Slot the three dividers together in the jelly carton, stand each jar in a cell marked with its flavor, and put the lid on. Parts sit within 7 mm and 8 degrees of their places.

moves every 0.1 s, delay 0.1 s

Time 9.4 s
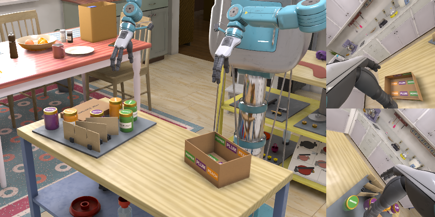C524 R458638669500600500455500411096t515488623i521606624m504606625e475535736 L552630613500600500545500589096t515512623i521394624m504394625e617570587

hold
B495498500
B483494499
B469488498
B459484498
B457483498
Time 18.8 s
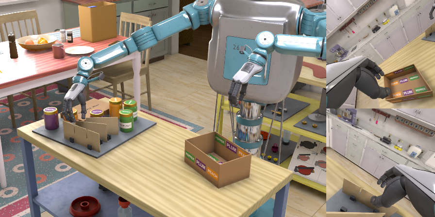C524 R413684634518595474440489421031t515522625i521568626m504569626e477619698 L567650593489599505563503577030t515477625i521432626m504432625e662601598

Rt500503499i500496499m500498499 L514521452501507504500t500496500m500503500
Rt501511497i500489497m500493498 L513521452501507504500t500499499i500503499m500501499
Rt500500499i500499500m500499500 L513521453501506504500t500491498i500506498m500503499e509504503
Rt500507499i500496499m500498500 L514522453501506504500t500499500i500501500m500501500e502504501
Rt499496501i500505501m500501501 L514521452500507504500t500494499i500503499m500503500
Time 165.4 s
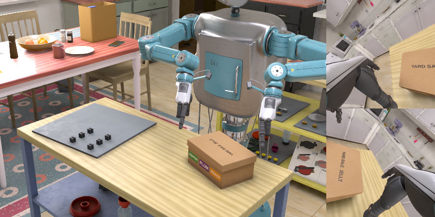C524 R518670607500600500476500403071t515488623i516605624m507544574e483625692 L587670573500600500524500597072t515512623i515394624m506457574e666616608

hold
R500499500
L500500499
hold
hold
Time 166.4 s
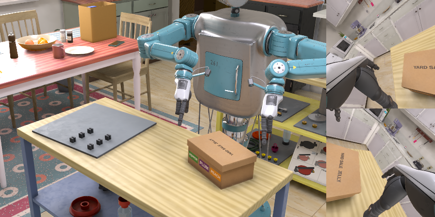C524 R518669607499600500476500403072t515488623i516605624m507544574e483625692 L587669573500600500524500597072t515512623i515394624m506457574e666616609

hold
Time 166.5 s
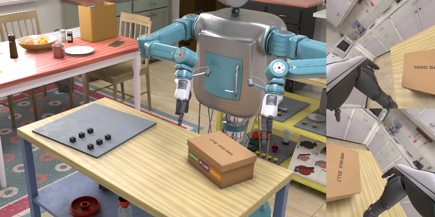C524 R518669607499600500476500403072t515488623i516605624m507544574e483625692 L587669573500600500524500597072t515512623i515394624m506457574e666616609

hold
hold
hold
hold
hold
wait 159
done
